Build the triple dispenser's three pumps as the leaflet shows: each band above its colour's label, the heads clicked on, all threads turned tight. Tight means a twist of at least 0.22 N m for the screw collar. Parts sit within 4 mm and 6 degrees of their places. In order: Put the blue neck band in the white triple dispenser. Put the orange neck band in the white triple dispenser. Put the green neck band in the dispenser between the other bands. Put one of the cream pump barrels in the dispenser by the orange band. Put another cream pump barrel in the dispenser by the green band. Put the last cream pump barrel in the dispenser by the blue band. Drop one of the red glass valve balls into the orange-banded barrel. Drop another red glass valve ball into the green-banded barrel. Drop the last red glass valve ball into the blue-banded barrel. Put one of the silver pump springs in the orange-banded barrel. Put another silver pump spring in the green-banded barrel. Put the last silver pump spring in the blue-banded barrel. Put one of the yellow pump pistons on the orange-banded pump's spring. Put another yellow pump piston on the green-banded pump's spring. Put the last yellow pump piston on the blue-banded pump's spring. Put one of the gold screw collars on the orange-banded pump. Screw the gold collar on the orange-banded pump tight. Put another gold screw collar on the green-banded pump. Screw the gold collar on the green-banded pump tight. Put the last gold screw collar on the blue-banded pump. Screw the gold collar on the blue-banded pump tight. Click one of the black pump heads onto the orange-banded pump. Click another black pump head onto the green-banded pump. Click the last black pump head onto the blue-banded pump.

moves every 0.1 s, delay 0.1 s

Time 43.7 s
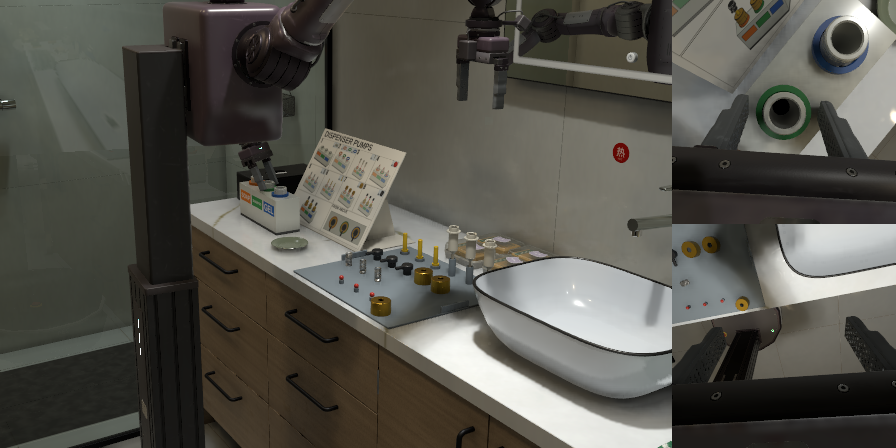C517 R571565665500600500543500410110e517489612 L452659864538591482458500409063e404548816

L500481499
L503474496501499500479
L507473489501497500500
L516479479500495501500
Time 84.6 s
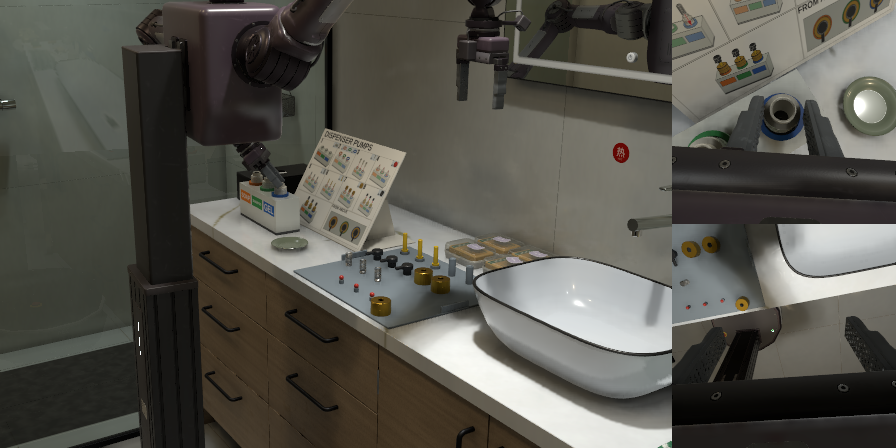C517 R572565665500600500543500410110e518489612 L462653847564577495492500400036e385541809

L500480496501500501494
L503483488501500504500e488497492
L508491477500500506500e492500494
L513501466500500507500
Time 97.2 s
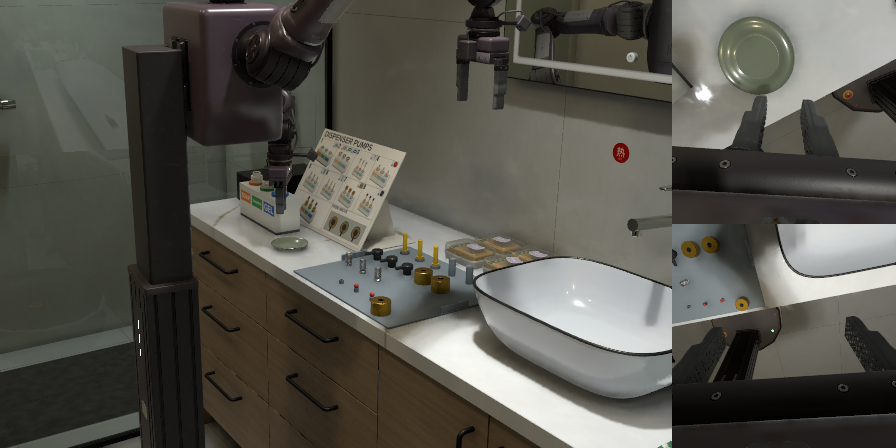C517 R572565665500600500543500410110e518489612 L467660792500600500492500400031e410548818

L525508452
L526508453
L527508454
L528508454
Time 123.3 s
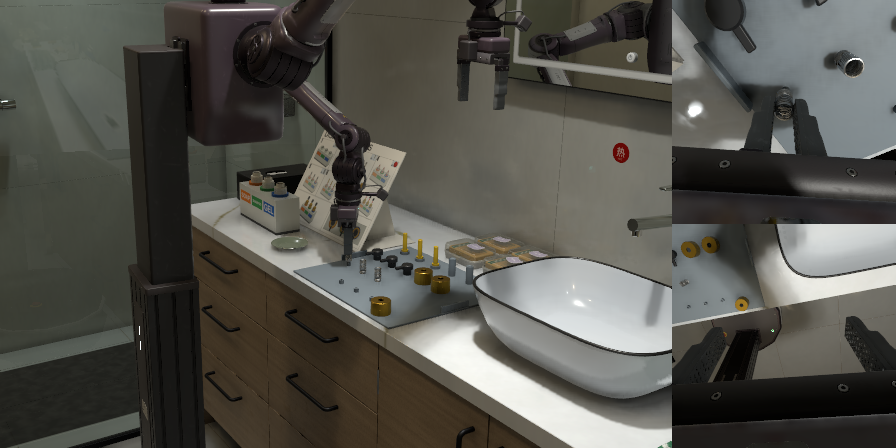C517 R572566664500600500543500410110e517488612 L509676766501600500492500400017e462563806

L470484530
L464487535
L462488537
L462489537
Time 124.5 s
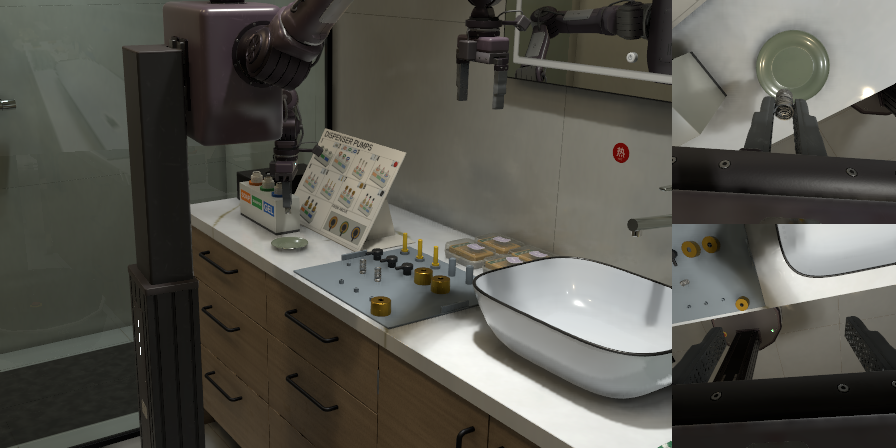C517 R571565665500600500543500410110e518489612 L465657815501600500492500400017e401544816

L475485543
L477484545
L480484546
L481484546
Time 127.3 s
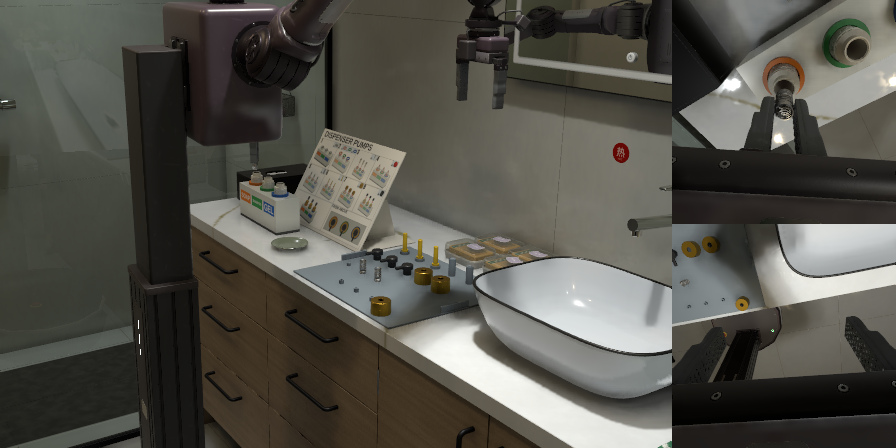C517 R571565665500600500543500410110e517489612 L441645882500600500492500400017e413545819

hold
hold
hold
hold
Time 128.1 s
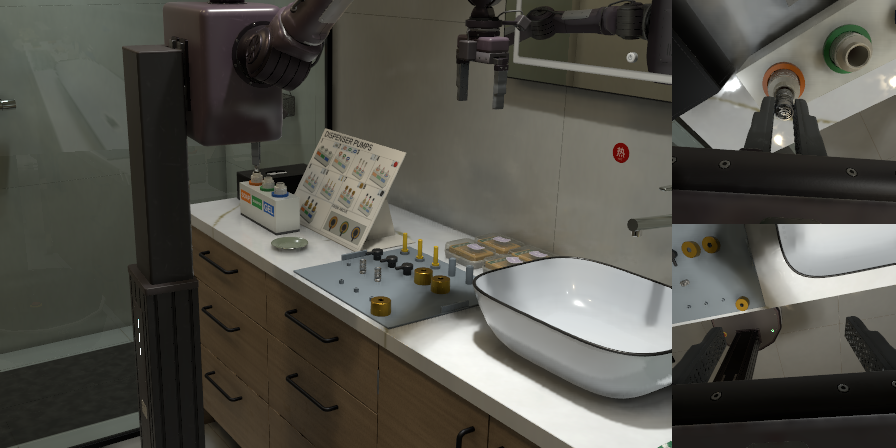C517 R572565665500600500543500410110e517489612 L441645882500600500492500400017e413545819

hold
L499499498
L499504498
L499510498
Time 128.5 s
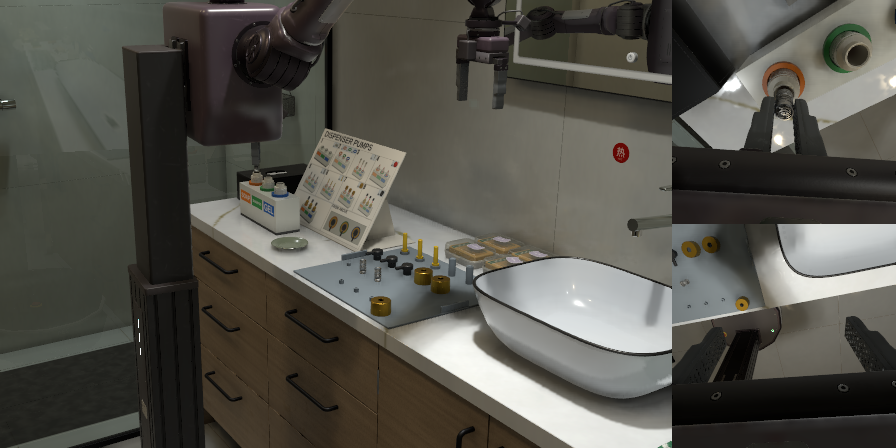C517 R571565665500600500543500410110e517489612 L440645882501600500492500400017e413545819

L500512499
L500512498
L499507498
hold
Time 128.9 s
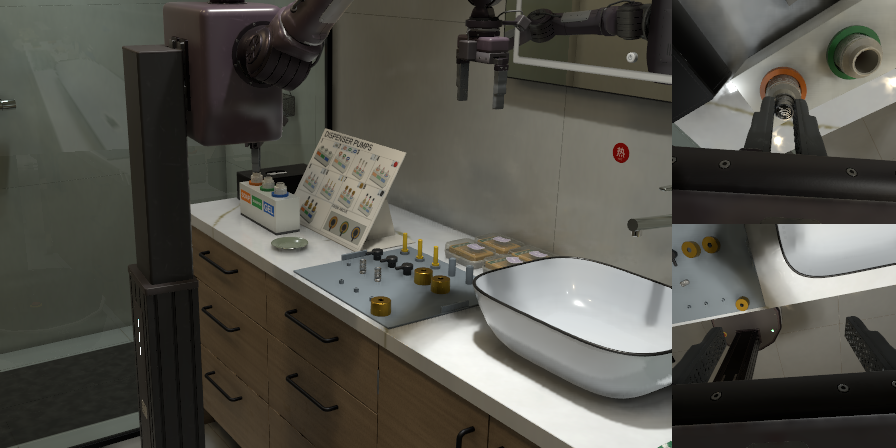C517 R572565665500600500543500410110e517489612 L440651882500600500492500400017e415548819

hold
hold
L500498498500500500513
hold
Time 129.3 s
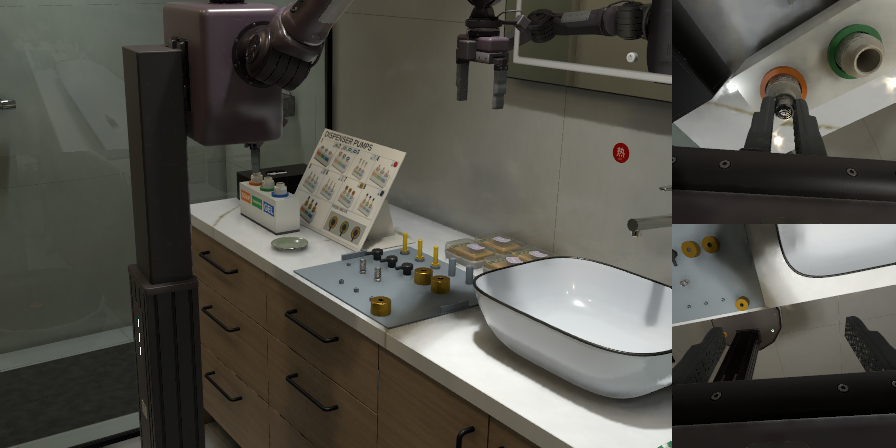C517 R571565665500600500543500410110e517489612 L440651882500600500492500400017e415548819

hold
hold
L499497498
L500489497
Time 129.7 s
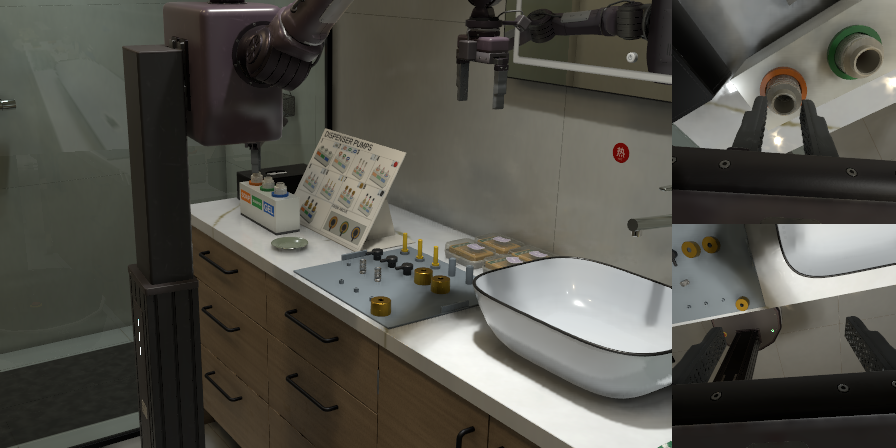C517 R571565665500600500543500410110e517489612 L440651882500600500492500400030e415547819

L503481494500500500506
L510484485
L518491474
L525498464
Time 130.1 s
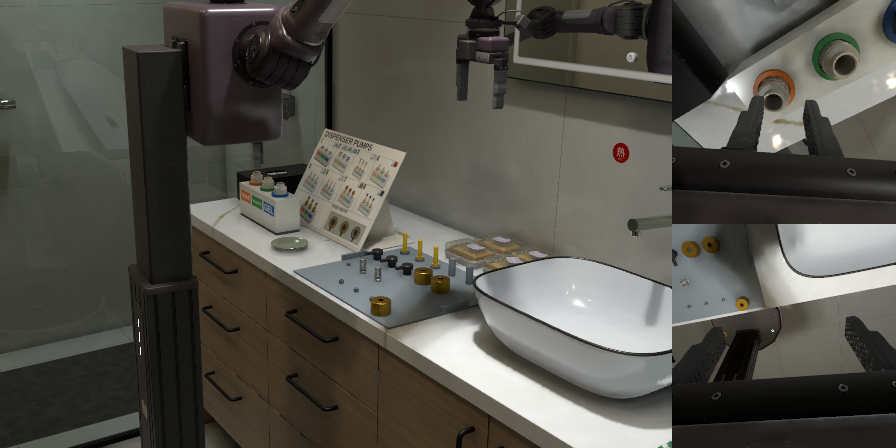C517 R571565665500600500543500410110e517489612 L445645876500600500492500400036e409544818

L529503458
L531505456
L531504456
L532504456
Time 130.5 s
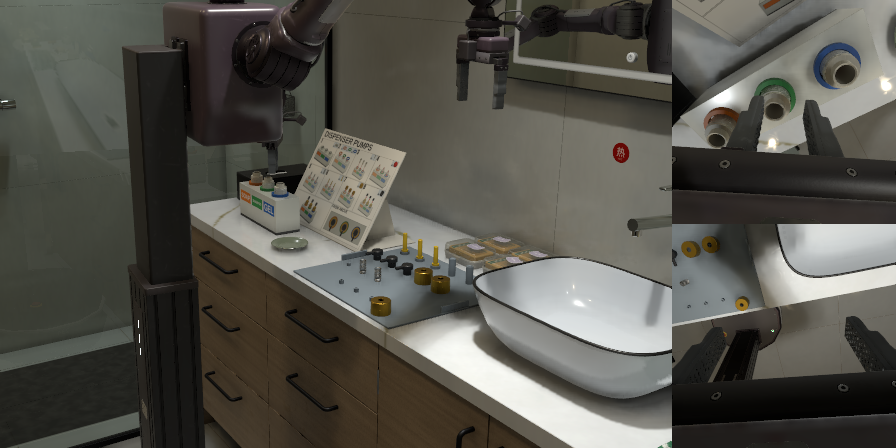C517 R571565665500600500543500410110e517489612 L457647860500600500492500400036e405544817

L532504456
L531505456
L531505456e519500505
L531504455
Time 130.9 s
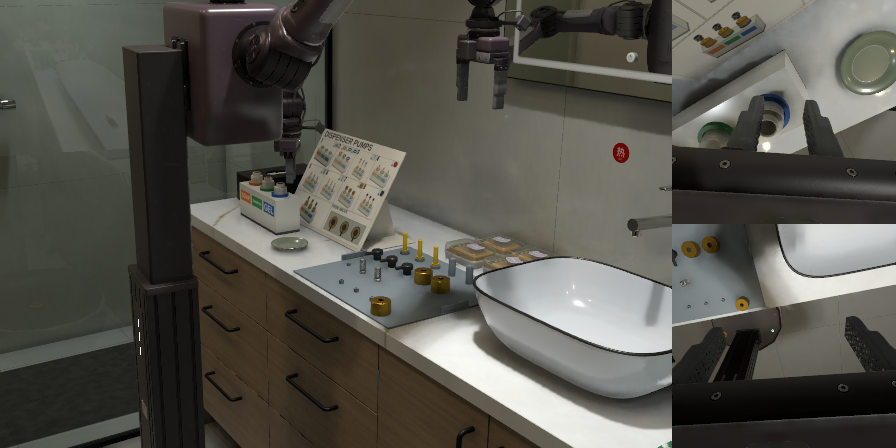C517 R571565665500600500543500410110e517489612 L471649840500600500492500400036e408545818

L530504455
L527505454
L527505454
L526505453
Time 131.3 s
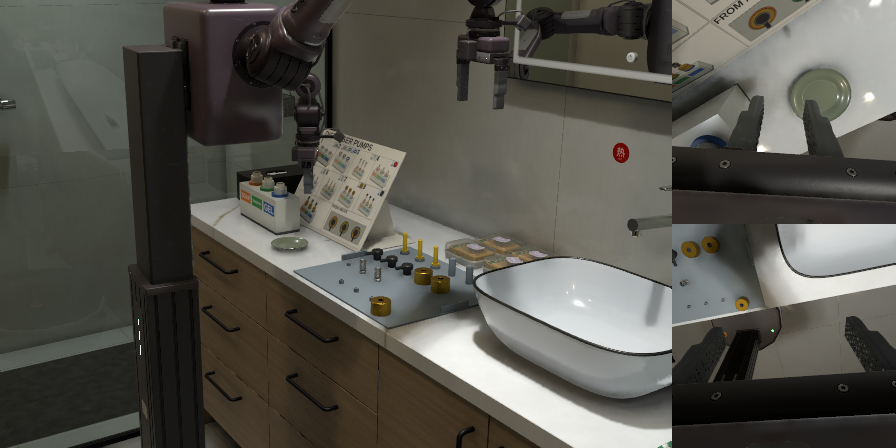C517 R572565665500600500543500410110e517488612 L484652821500600500492500400036e417546819

L526505452e535506500
L524505452e537507498
L524505452e538508496
L522506452e540509493
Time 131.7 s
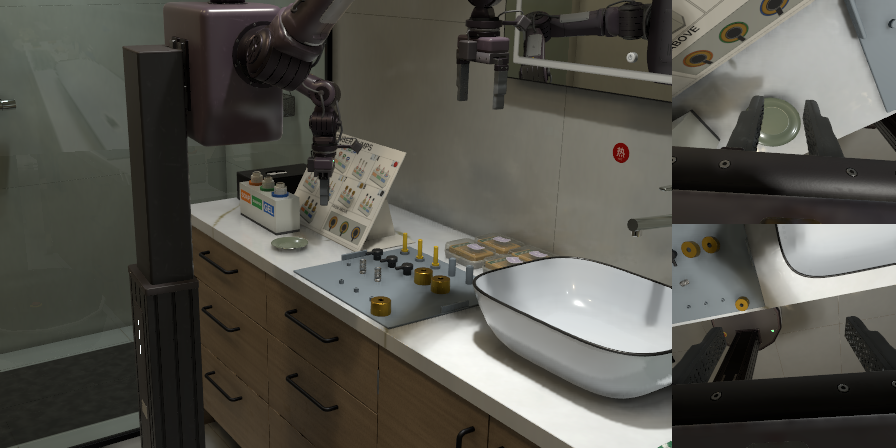C517 R572565665500600500543500410110e517489612 L495654800500600500492500400036e431548819

L522506451500500500500
L522506451
L522507452
L522510453
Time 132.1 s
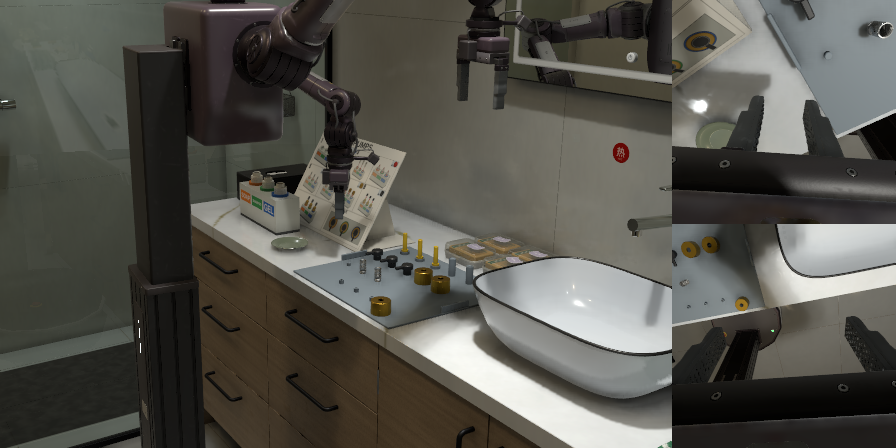C517 R572565665500600500543500410110e517488612 L505657778500600500492500400036e448553815

L520515454
L519519457
L517522462
L513520471
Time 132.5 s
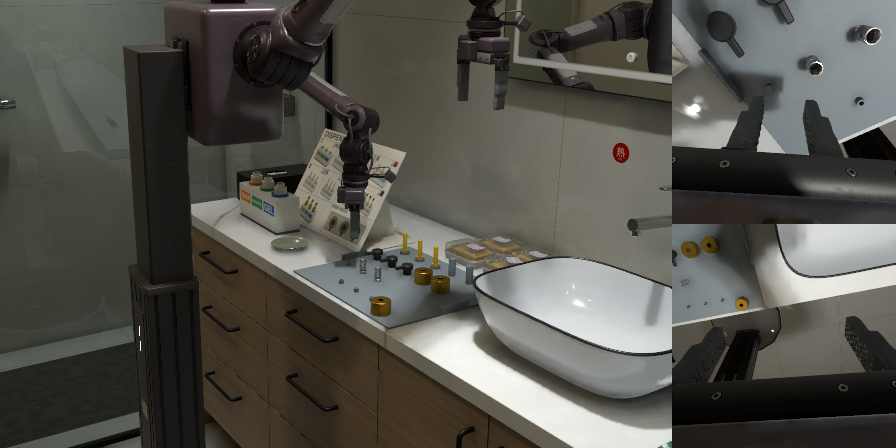C517 R572566664500600500543500410110e517488612 L514665758500600500492500400036e465561805

L508515481
L503507492
hold
hold
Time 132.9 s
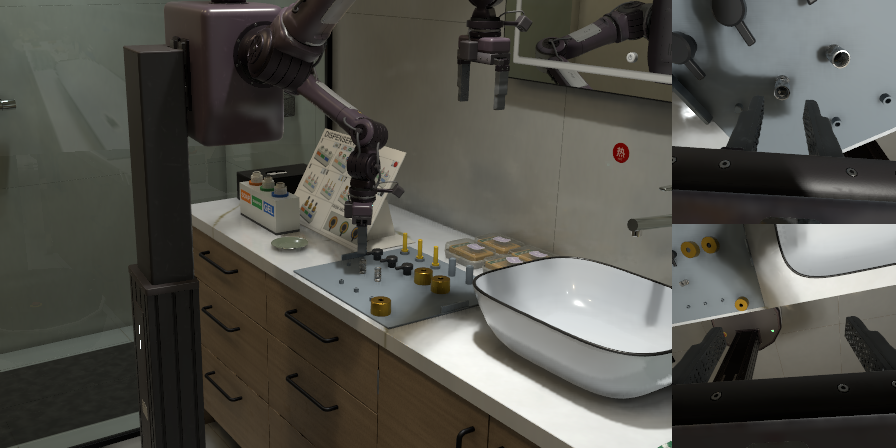C517 R572566664500600500543500410110e517488612 L518671751500600500492500400036e472566798

hold
L499499500
hold
L499500501
hold
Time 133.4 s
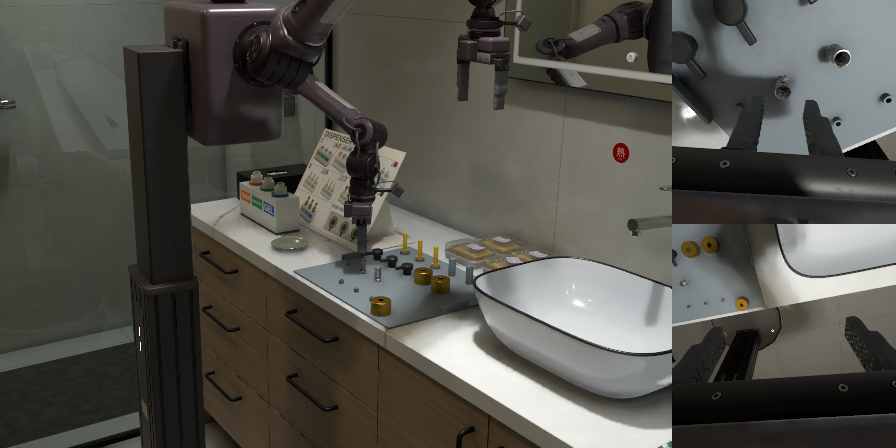C517 R572566664500600500543500410110e517488612 L518670751500600500492500400036e472566798

hold
hold
L499508501
L501516501
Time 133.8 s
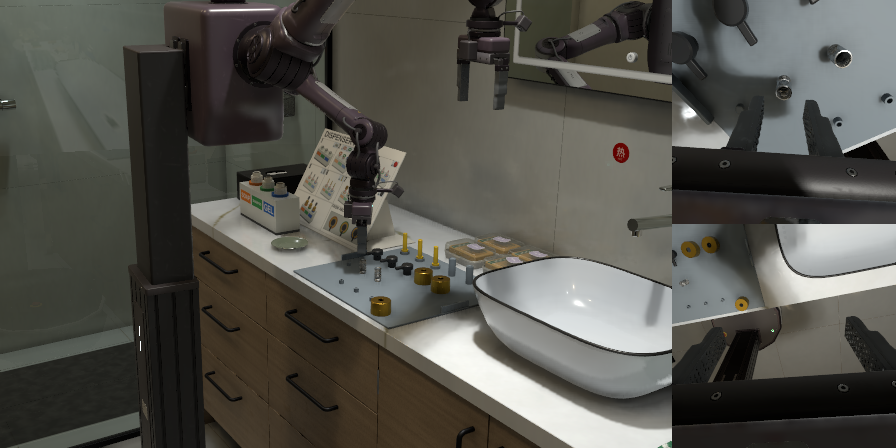C517 R572565664500600500543500410110e517488612 L518672751500600500492500400036e472567797

L501517500
L499515500500500500479
L499511500
L499507500
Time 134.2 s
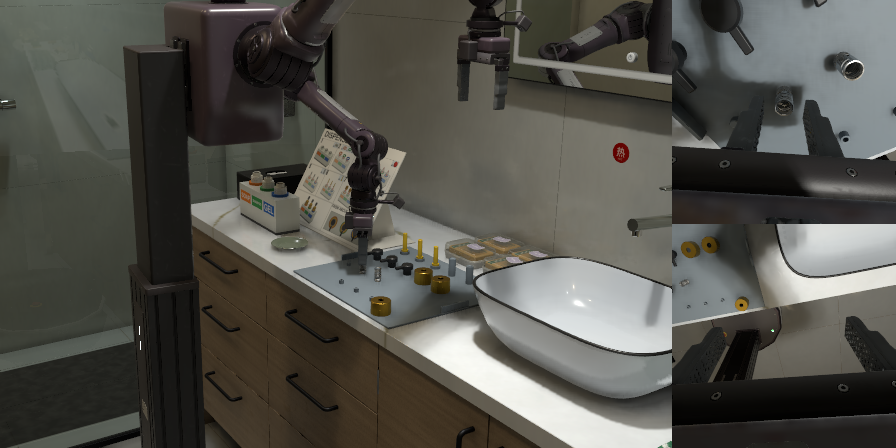C517 R572566664500600500543500410110e517488612 L518679751500600500492500400035e473570795

L498503500
hold
hold
hold
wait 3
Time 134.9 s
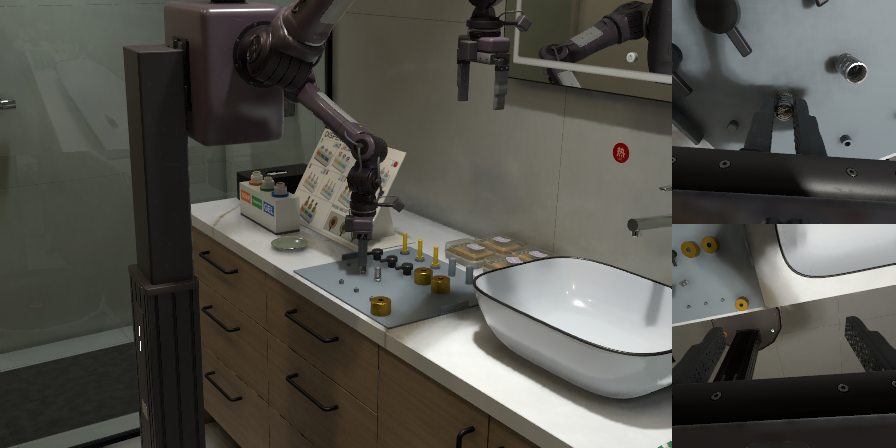C517 R572566664500600500543500410110e517488612 L518680751500600500492500400017e473571795

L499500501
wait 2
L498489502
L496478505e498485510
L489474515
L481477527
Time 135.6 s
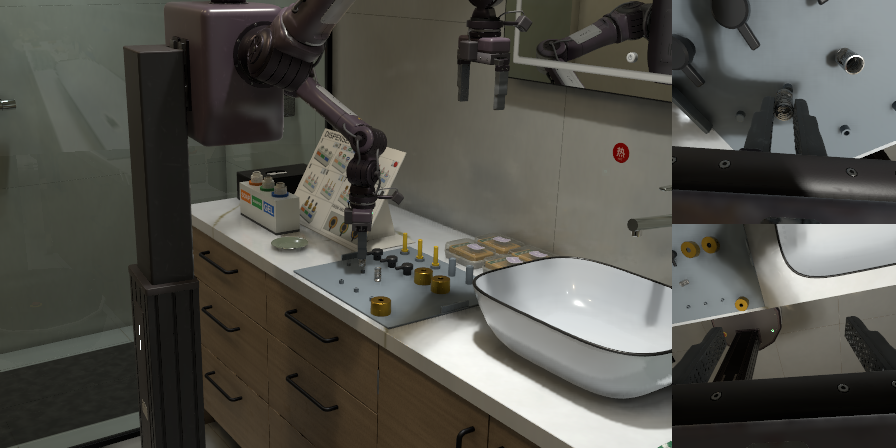C517 R572566664500600500543500410110e517489612 L516672754500600500492500400017e470565799

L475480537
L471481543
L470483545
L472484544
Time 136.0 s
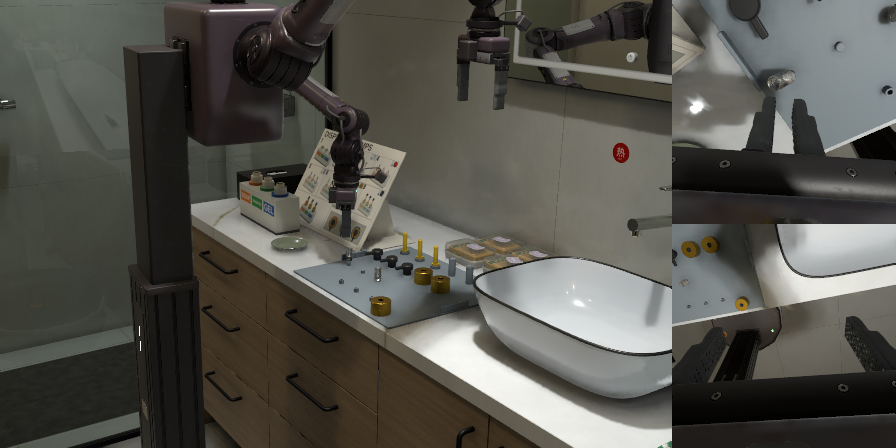C517 R572565665500600500543500410110e517489612 L505664773500600500492500400015e454558812

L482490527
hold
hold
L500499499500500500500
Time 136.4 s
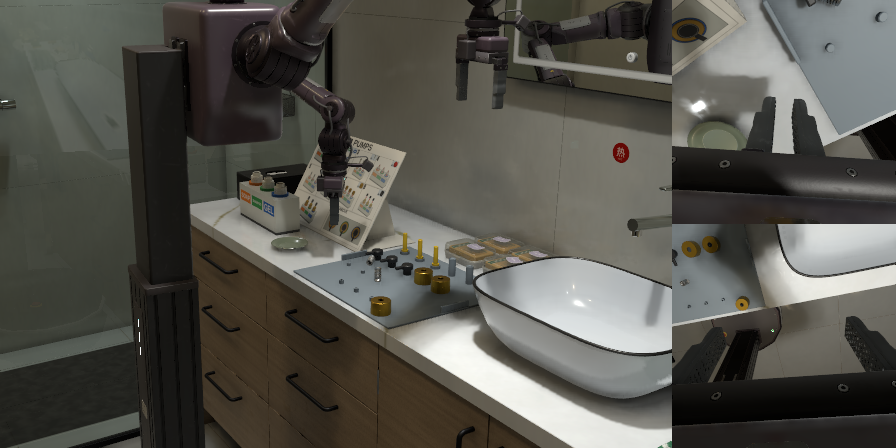C517 R571565665500600500543500410110e517489612 L501662780500600500492500400015e447555815

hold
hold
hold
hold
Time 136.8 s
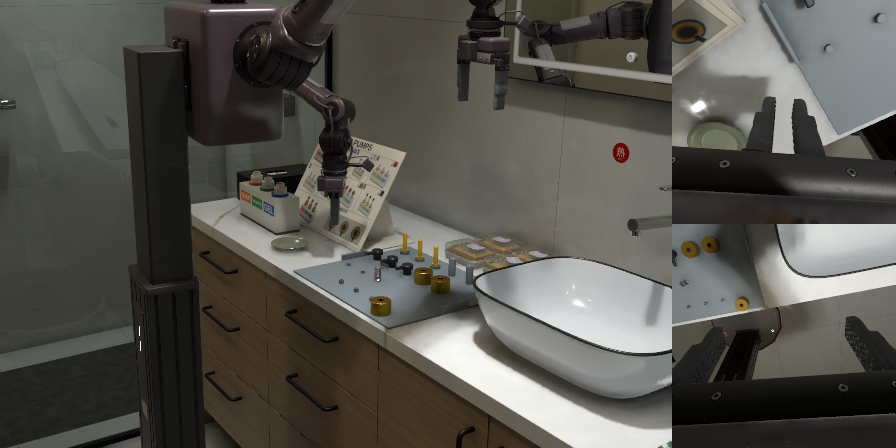C517 R572565665500600500543500410110e517489612 L501661780500600500492500400015e447555815

L505502497500504500535
L513505494500508500500
L521508491500513500500
L526509489500516500500
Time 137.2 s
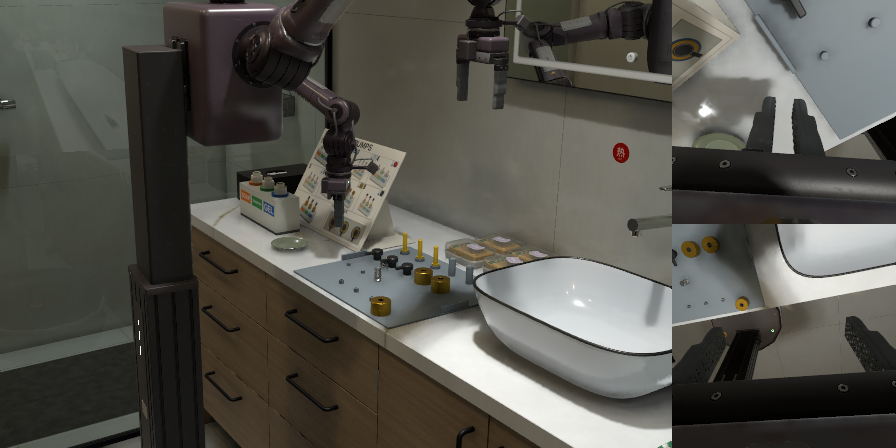C517 R572565665500600500543500410110e517489612 L506664778500600499480499402015e453556813

L528510487500518500500
L528510487501518500500
L528510487501518499500
L529510488500519499500
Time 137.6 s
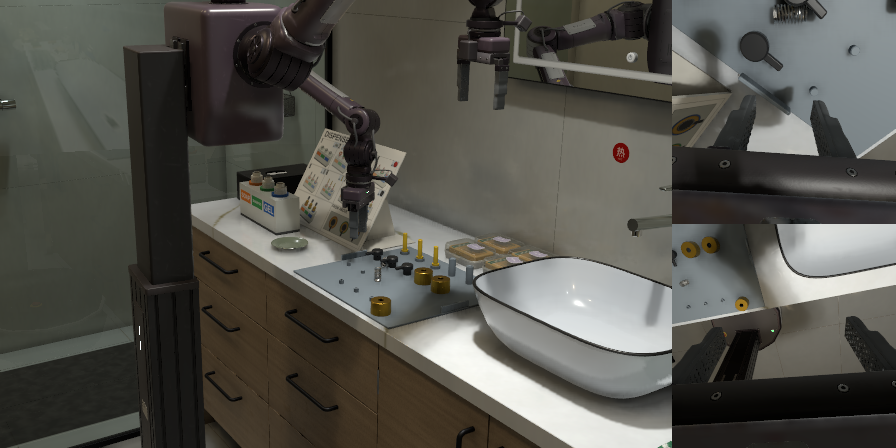C517 R572566665500600500543500410110e517489612 L518668773500600500457500410050e463558807

L528510489500518500500
L526509489500517500500
L521507491500513499500
L514505495500509499500
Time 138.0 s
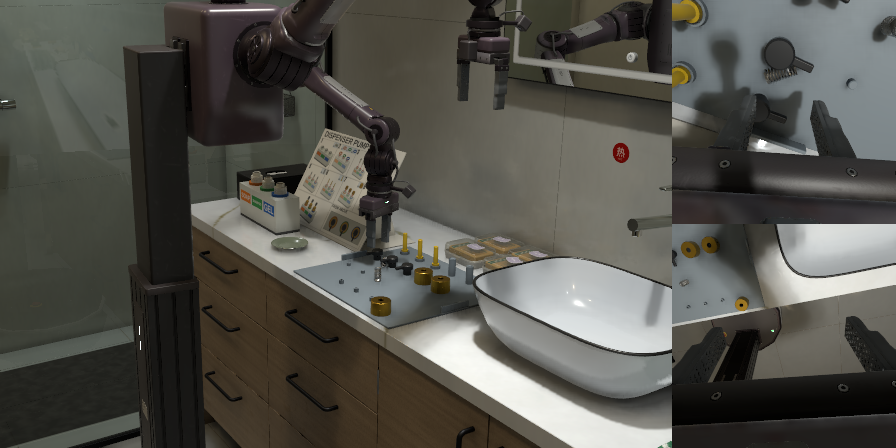C517 R572566664500600500543500410110e517489612 L531673767500600500433500425050e476561795

L505502498
hold
hold
hold
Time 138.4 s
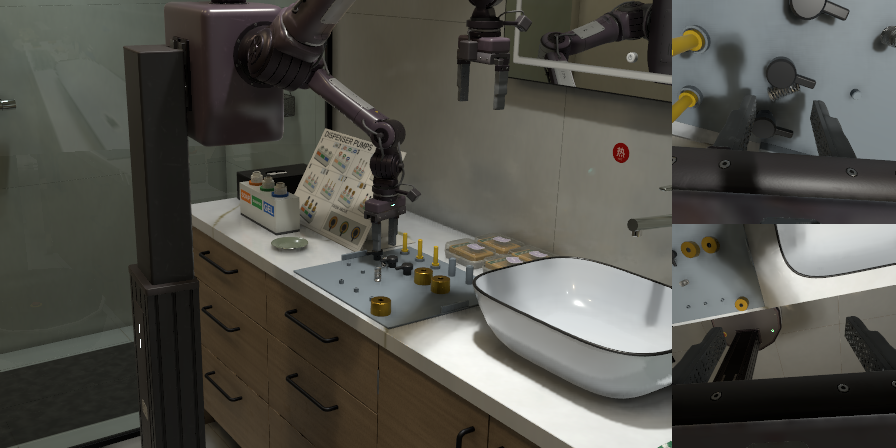C517 R572565664500600500543500410110e517489611 L533674766500600500430500428050e478561794

L499508501500501500495
L498518502500502500500
L498521502
L498519502
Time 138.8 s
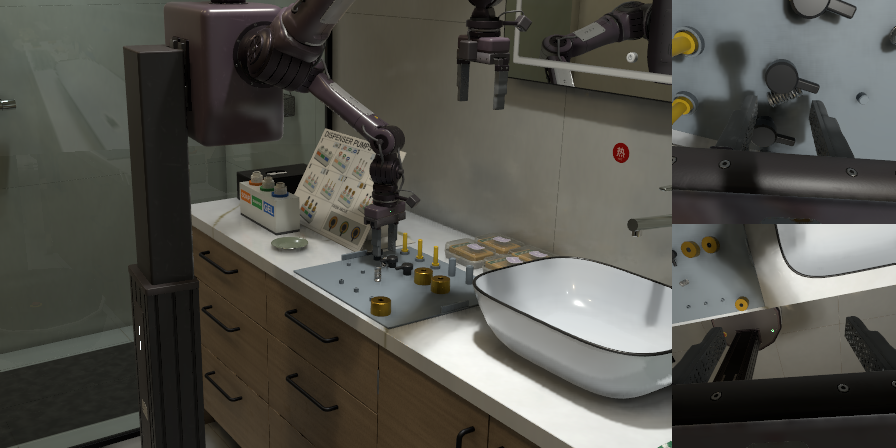C517 R572566664500600500543500410110e517489612 L532679767500600500429500429045e478564792

L498514500
L498509500
hold
hold
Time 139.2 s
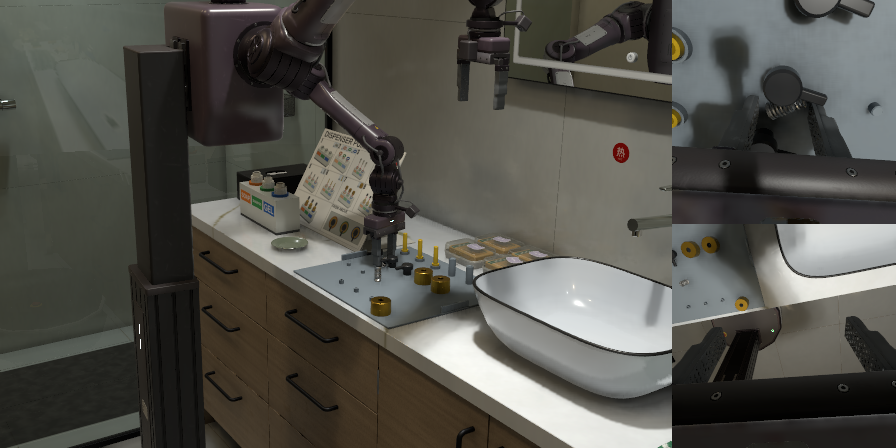C517 R572565664500600500543500410110e517489611 L532685767500600500429500429045e479568790

L499499500500500500487
hold
hold
hold
hold
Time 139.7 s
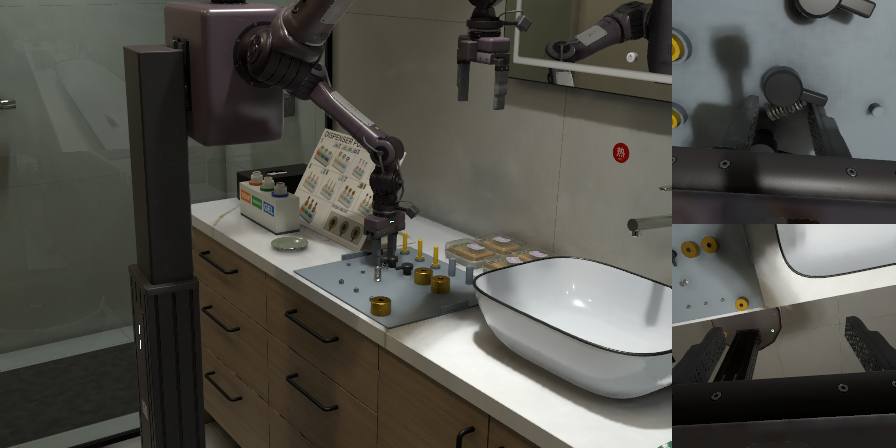C517 R572566664500600500543500410110e517489612 L533685767500600500429500429038e479568789

hold
hold
L499499500500500500493
L499499500500500500504
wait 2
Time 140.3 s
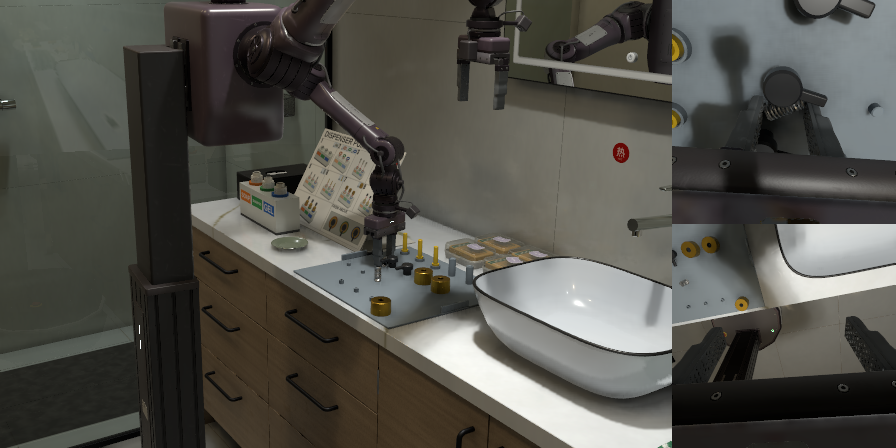C517 R572566664500600500543500410110e517489612 L533685767500600500429500429037e479568789

hold
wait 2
L495499503
L492499504
L487496501
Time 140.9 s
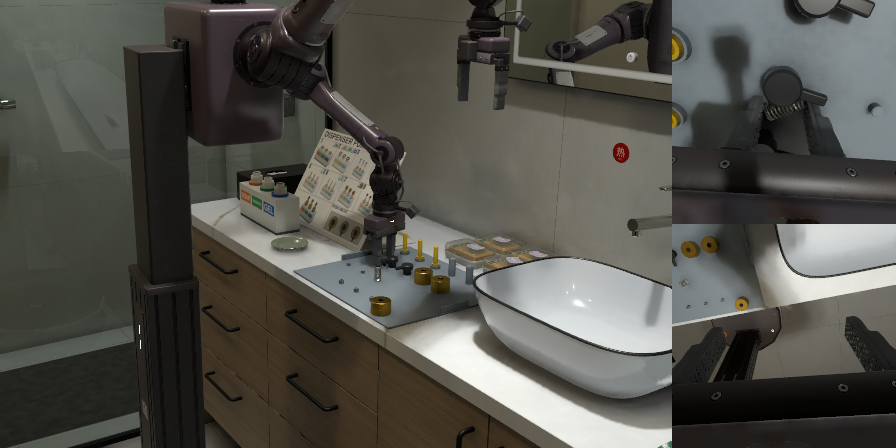C517 R572566664500600500543500410110e517489612 L532685767500600500429500429037e479568790

L483494496
L481493491500498500500
L479493489500495500500
L479495489500490500500
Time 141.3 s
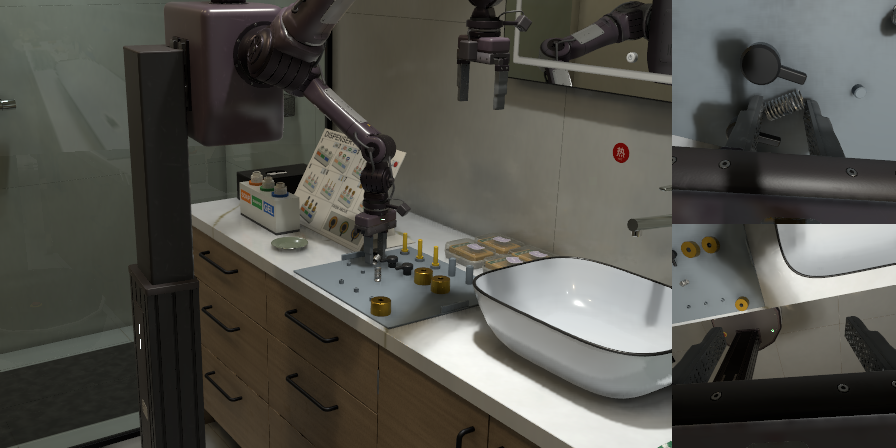C517 R572565664500600500543500410110e517489611 L525682765500600500431500428037e474566796

L479497489500485500500
L479498490500483500500
L479498490500483500500
L478498490500483500500
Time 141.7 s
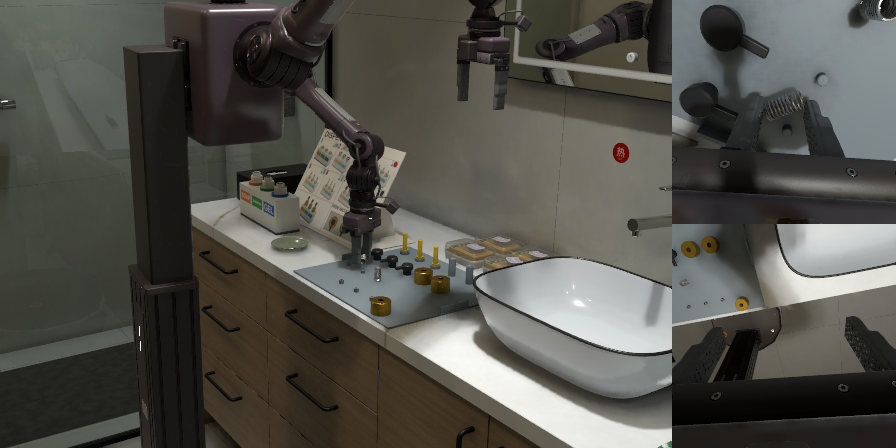C517 R572566664500600500543500410110e517489612 L516681761500600500449500414037e469568800

L478499489499483500500
L480500490500483500500
L481502491500483500500
L483505492500484500500
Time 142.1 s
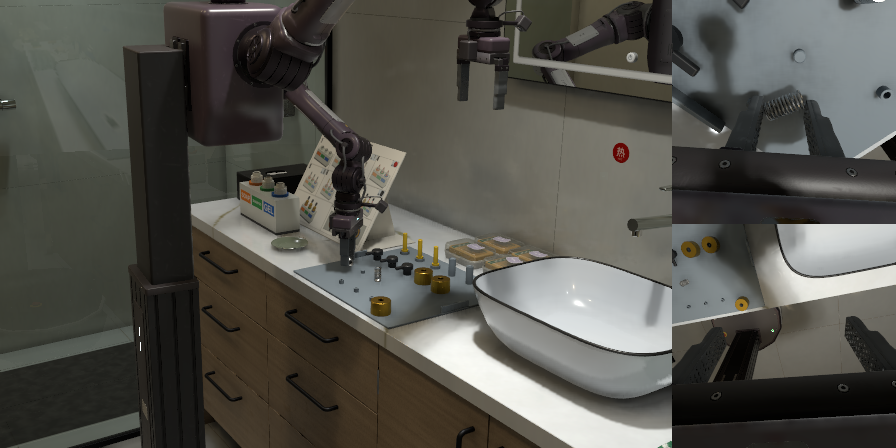C517 R572565664500600500543500410110e517489612 L507681756500600500473500404037e464571802

L484507493500486500500
L490507496500491500500
L496506499500496500500
L499504500
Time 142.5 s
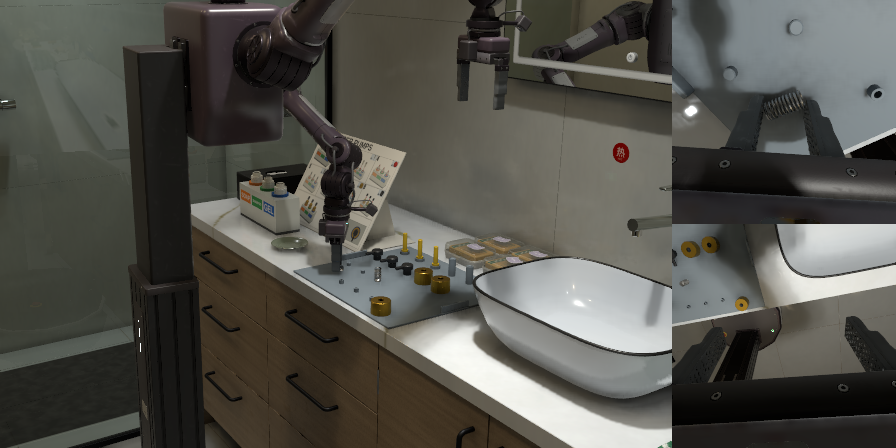C517 R572565664500600500543500410110e517489612 L502684754500600500491500400037e461574802

hold
hold
L498499500500500499510
L498499500500500499509e503497500
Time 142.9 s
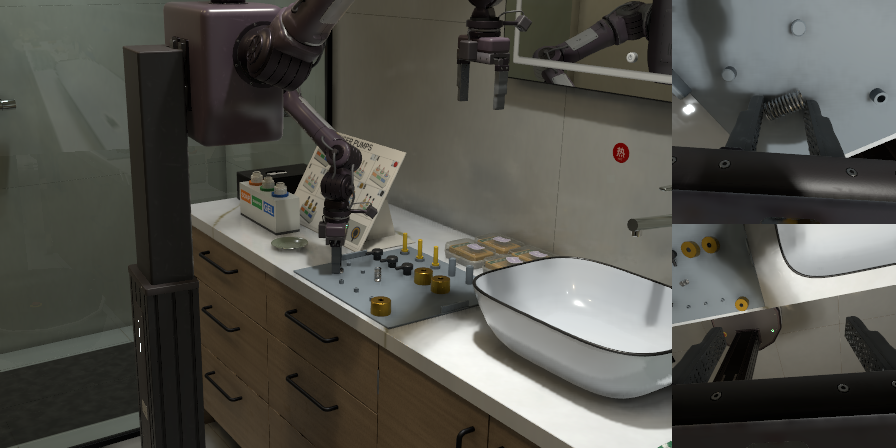C517 R572566664500600500543500410110e517489612 L502685754500600500491500400037e461574801

L499500500
hold
hold
hold
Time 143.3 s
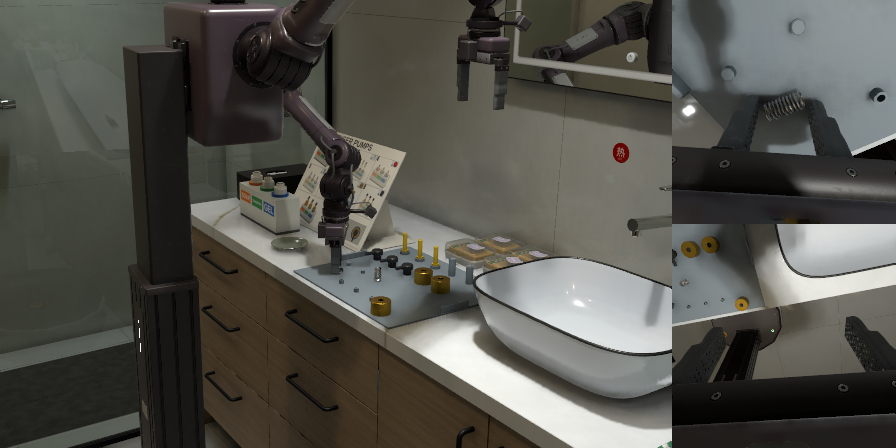C517 R572566664500600500543500410110e517489612 L502685754500600500491500400046e462573802

L499497500
L499488500500501500500
L499480500500502501500
L498482500500508503500
L498489500501515505500
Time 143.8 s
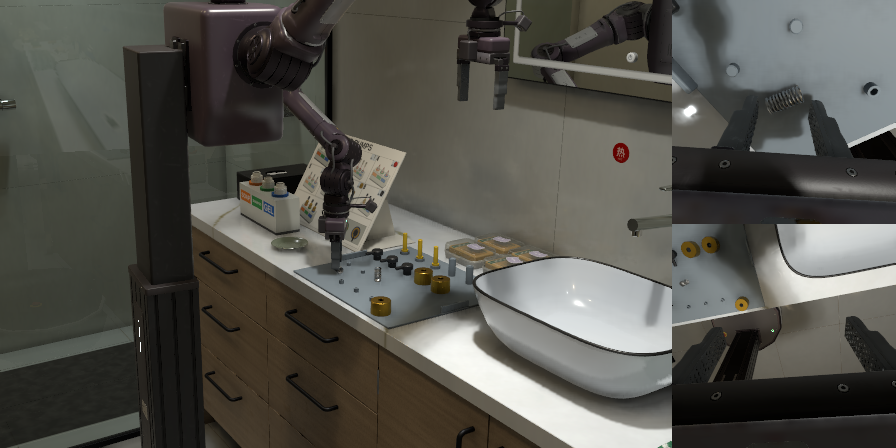C517 R572565664500600500543500410110e517489612 L502679754499600500488500401046e462570803

L499493499501518506500
L499493499502518506490
L499494498502518506500
L500495497503518506500
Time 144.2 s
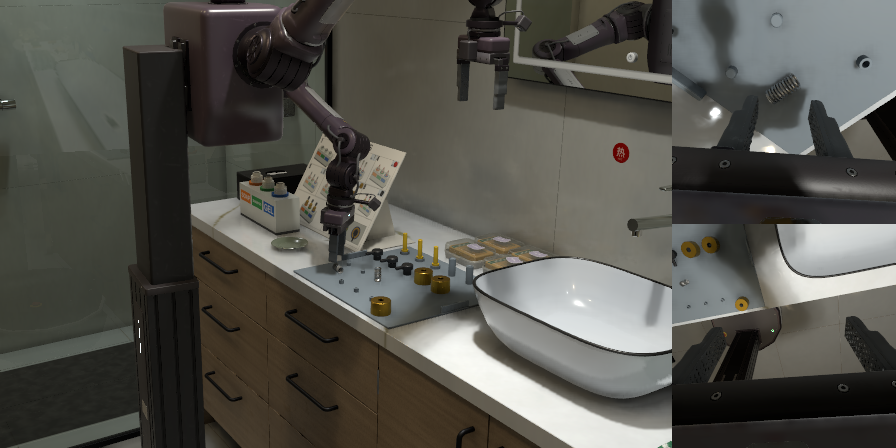C517 R572566664500600500543500410110e517489612 L501676753491600504462500408046e469568799

L500495497503518505500
L501496497503518505500
L502497496504518505500
L503498496504518504500
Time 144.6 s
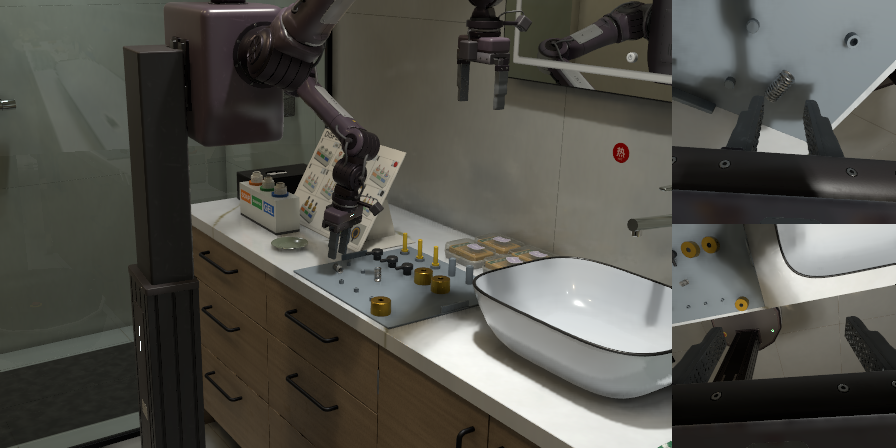C517 R572565664500600500543500410110e517489612 L502674752485598512438500422036e477566792

L503498495504517504500e520495479
L503498495505517504500e523489476
L503498495505518504500e521491475
L504498496505517503500
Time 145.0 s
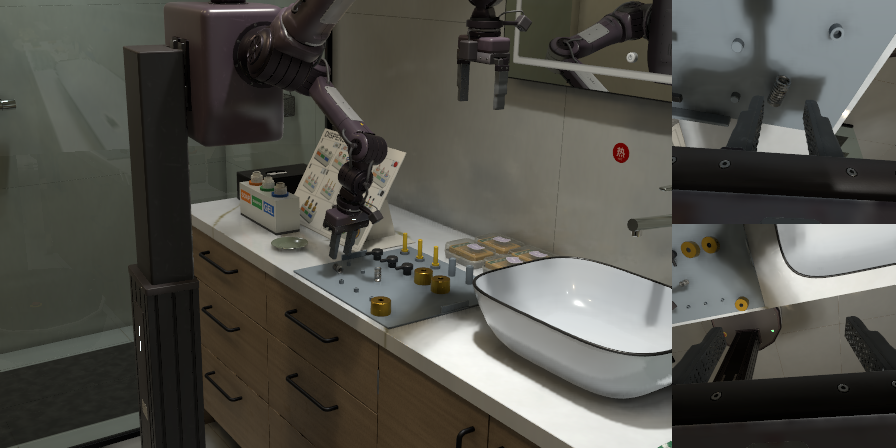C517 R572565664500600500543500410110e517488612 L504674750483596523419500442036e486563783

L502499496504513502500
L501499498502509501500
L500499500
L499499500500501500500
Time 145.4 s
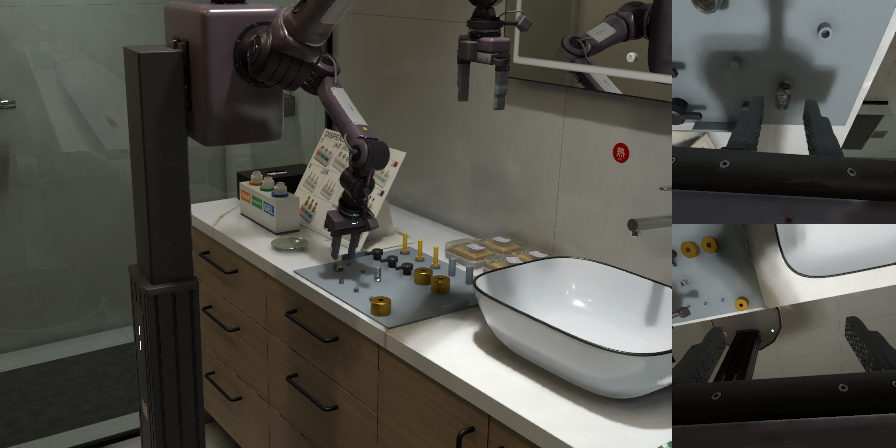C517 R572566664500600500543500410110e517488612 L506673748485594531410500457036e489563778

L499500500
hold
L498501501
L496509504500503500500
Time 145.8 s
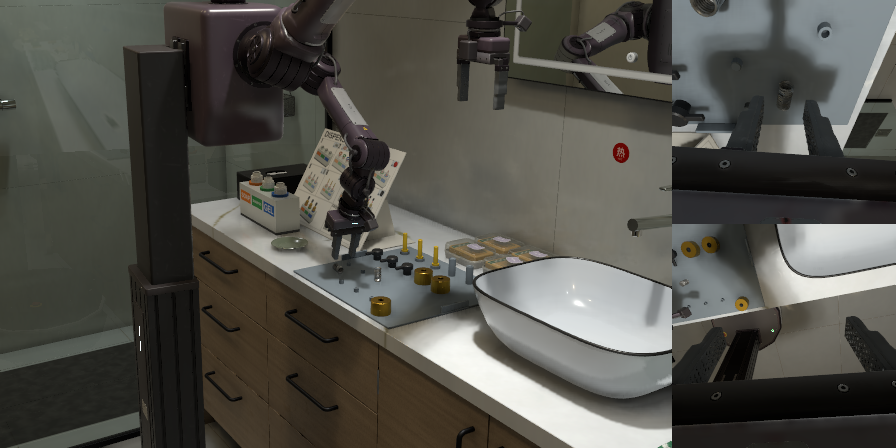C517 R572566664500600500543500410110e517488612 L506673748485594531410500457036e489563778

L494517507500506500500
L495520506
L497519503500501500479
L499514500
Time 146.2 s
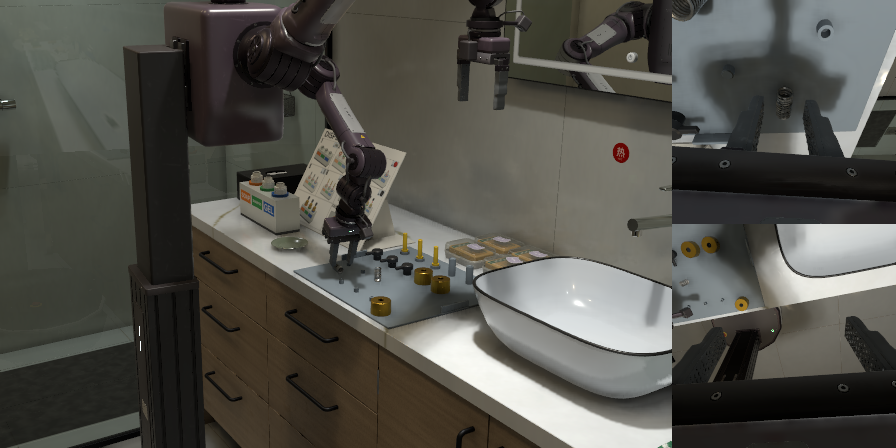C517 R572565664500600500543500410110e517488612 L504681750487594532407500462036e488567776

L498508500
L499504500
hold
hold
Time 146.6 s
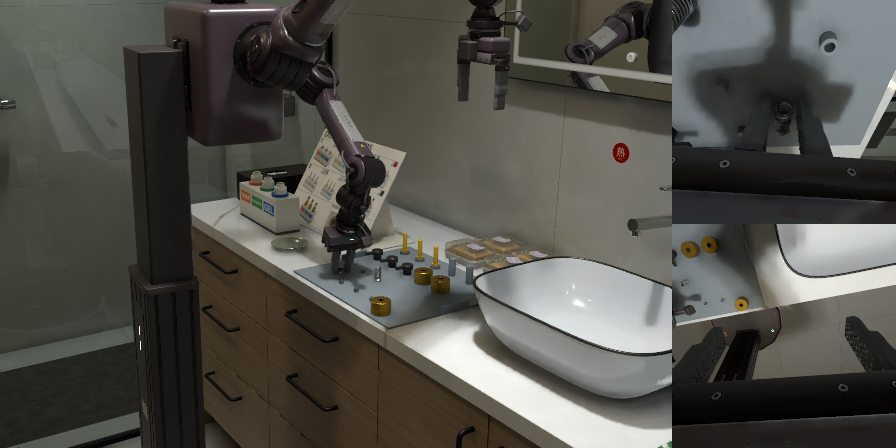C517 R572566664500600500543500410110e517488612 L504684750487594532407500462017e488569775

hold
hold
L498489500
L498479501
L497474504496497498500
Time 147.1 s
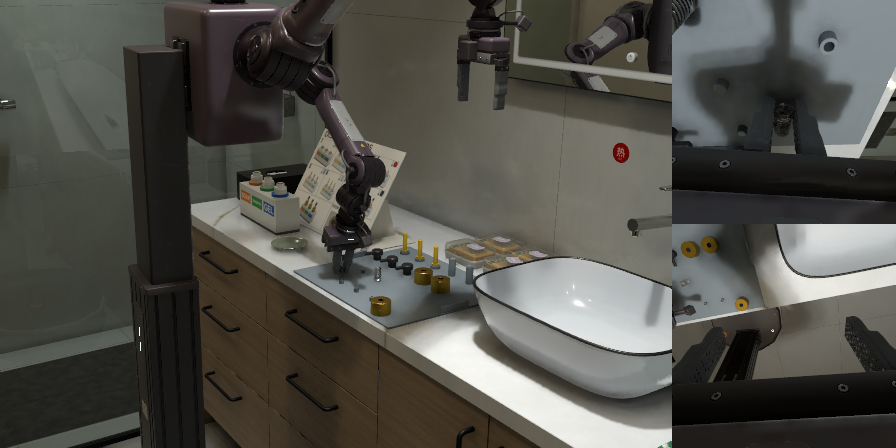C517 R572566664500600500543500410110e517488612 L504681750487594531407500462017e488566777

L494473510492493496500
L490479522489491494500
L485486533487490493500
L482488538487490493500
